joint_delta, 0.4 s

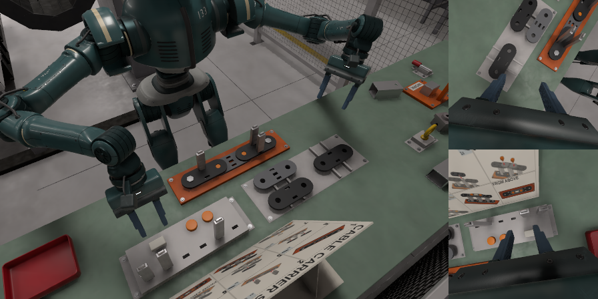R joints 82 60 -76 101 -108 79 40, 545 -312 159, 41 1 -91, 0 -100 -1, 40. L joints 52 59 -29 100 -90 102 -38, 467 315 188, 13 -36 -92, -94 -34 0, 70. Torso joints 407. Base. Camera 861 -312 746, -55 33 -77, 52 85 -1

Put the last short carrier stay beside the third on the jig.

R497479509350520467371500 B500500500
